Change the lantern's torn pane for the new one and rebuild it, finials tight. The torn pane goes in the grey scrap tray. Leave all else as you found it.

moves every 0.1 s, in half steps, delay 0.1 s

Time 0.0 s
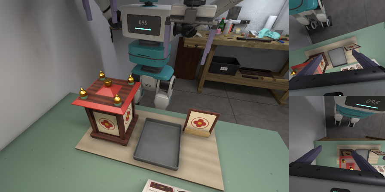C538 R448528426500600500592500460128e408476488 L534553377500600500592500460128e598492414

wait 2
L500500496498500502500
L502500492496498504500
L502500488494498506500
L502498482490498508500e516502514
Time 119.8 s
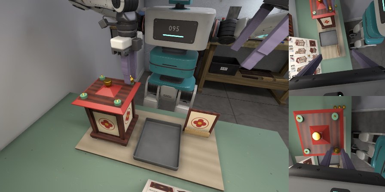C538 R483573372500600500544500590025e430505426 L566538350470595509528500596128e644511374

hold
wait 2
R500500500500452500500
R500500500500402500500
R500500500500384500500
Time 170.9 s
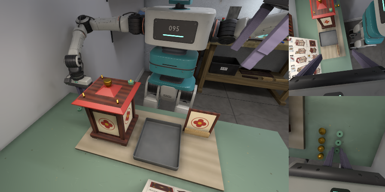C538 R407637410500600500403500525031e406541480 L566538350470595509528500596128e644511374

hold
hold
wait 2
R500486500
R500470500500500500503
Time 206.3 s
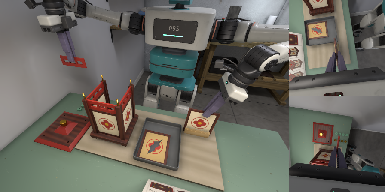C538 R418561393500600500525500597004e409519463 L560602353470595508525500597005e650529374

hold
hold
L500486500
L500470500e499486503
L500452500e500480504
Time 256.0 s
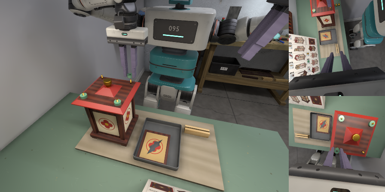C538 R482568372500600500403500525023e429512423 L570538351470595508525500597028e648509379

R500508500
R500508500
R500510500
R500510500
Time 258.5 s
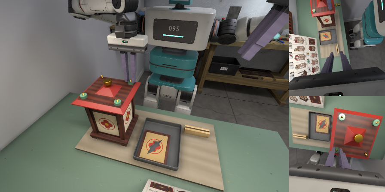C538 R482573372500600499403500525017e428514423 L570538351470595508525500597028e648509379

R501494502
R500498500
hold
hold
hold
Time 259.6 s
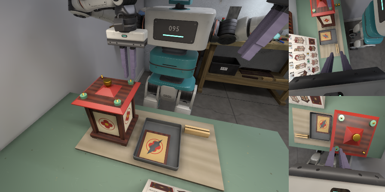C538 R481567373501600500403500525017e428512425 L570538351470595508525500597028e648509379

R441484538
R418510554
R405524562
R398528564
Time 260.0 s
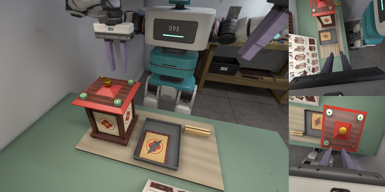C538 R465567383501600499403501525040e416516439 L570538351470595508525500597028e648510379

R398532567e452534602
R399538566
R406552561
R414568555
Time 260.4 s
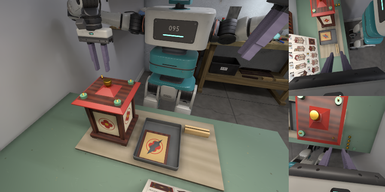C538 R443576397501600499403501525040e407525462 L570538352470595508525500597028e648509379

R424582548
R431594544
R436600541501500502500
R439600539
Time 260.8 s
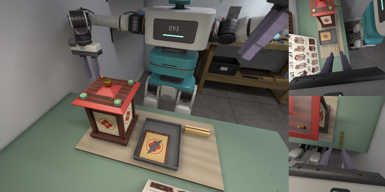C538 R428596407501600500403501525040e406535479 L570538351470595508525500597028e648509379

R439600539
R439600539
R445592536
R453580531
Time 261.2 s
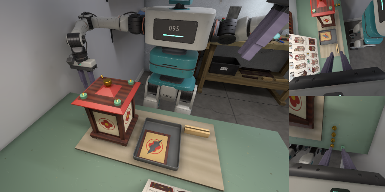C538 R415618416501600501403501525040e407540489 L570538351470595508525500597028e648509379

R466554521
R481530511
R491514505
R495508503
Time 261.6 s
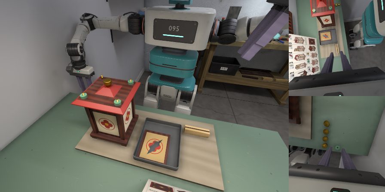C538 R410626419500600500403500525040e408540491 L570538351470595508525500597028e648509379

hold
hold
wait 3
R500510500500500500494
R500522500
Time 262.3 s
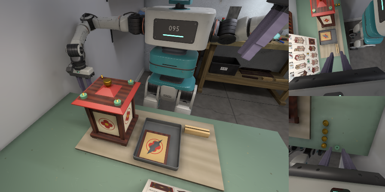C538 R410627419500600500403500525040e408540491 L570538351470595508525500597028e648509379

R500536500
R499542498
R500538500
R500524500
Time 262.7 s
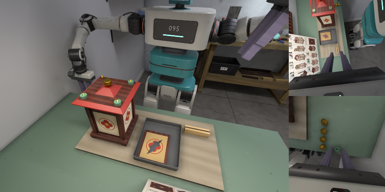C538 R410634419500600501403500525034e407541489 L570538351470595508525500597028e648509379

R500512500
hold
hold
R500500500500500500483
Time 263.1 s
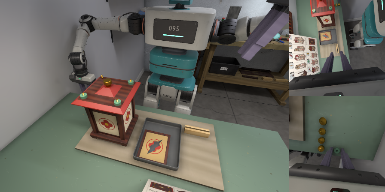C538 R410637419500600500403500525034e407542488 L570538351470595508525500597028e648509379

hold
hold
hold
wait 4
R500486500
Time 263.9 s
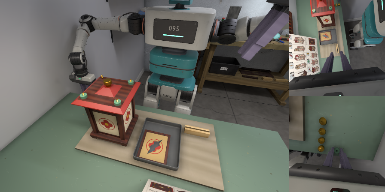C538 R410637419500600500403500525023e407542488 L570538351470595508525500597028e648509379

R502470499
R506450494
R512436488
R526422477
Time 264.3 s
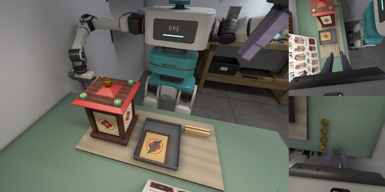C538 R410631418500600500403500525023e408541490 L570538351470595508525500597028e648509379

R538412466
R548404455e491480459 Le500500500
R550398451e491472447
R552394450
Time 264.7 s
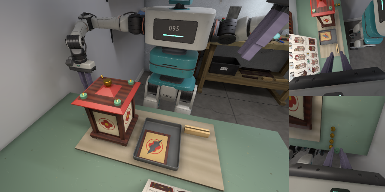C538 R419609410500600500403500525023e406537482 L570538351470595508525500597028e648509379

R553394452
R553394452
R554396451
R558402446e512450420
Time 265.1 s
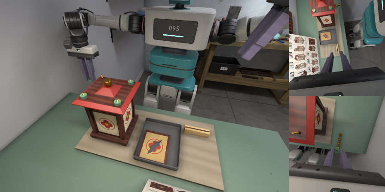C538 R430586399500600500403500525023e406529467 L570538351470595508525500597028e648509379

R563412441e521444415
R567438436
R567464436
R551484453
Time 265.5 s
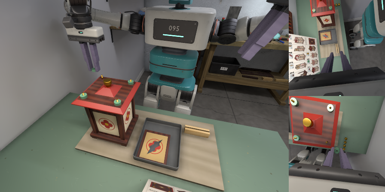C538 R444569386500600501403500525023e412519448 L570538351470595508525500597028e648509379

R530494472
R513500487
R505500492
R502500496
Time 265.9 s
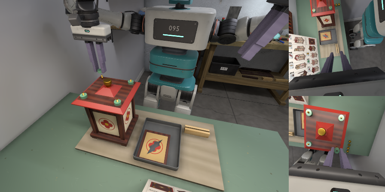C538 R450568381500600501403500525023e414518444 L570538351470595508525500597028e648509379

hold
hold
hold
hold
R500502500
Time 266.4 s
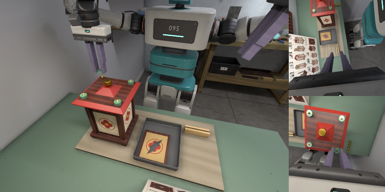C538 R451568381500600500403500525023e414518443 L570538351470595508525500597028e648509379

R500506500
R501508502
R501508502
R500508500
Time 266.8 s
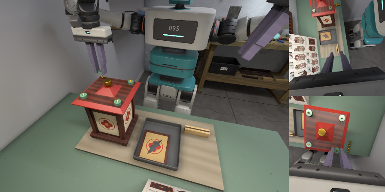C538 R451569381500600500403500525023e414518444 L570538351470595508525500597028e648509379

R500510500
R500510500
R500510500
R500510500
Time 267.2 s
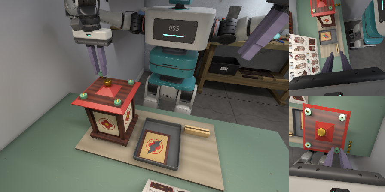C538 R451571381500600500403500525023e413519444 L570538351470595508525500597028e648509379

R500510500
R500510500
R498510501
R498510501
